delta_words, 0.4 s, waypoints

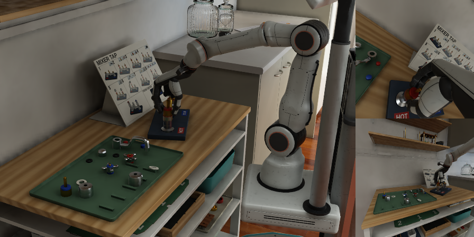R -29 747 1809, 2 100 0, -83 1 56, 37, tips 21 37 177, 34 96 178, 9 96 178, -14 57 94, -30 56 84. Base. Camera 857, 1 40 92, 100 -1 0

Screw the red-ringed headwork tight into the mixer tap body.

R left 1 away 1 tipnear 1 ccw 26 tipleft 1 open 1t500500500i499501499r500500500l500500500 B500500500
